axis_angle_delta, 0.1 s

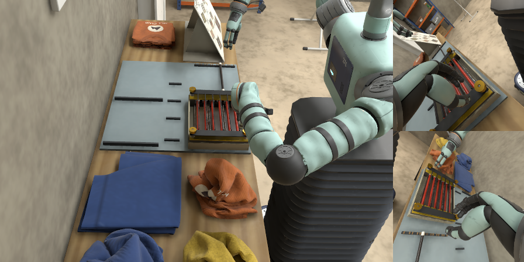R 383 -322 235, 0 0 -100, 50 86 0, 29, tips 13 19 104, 20 60 105, 5 61 105. L 366 -2 119, 0 0 -100, 6 100 0, 27, tips 13 -20 104, 20 -60 105, 6 -59 105. Base. Camera 563 979 927, -4 -75 -66, -100 1 5

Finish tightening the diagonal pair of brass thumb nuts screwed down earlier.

right position: -0.3 0.6 -0.9; rotation: 0.01 0.01 1.00 9.5; gripper: 2.9; thumb: 0.0 0.0 0.0; index: 0.0 0.0 0.0; middle: 0.0 0.0 0.0
left position: 1.2 0.0 0.0; rotation: 0.01 0.01 1.00 9.0; gripper: 2.9; thumb: 0.0 0.2 0.0; index: 0.0 0.1 0.0; middle: 0.0 -0.2 0.0
base: 0.0 0.0 0.0
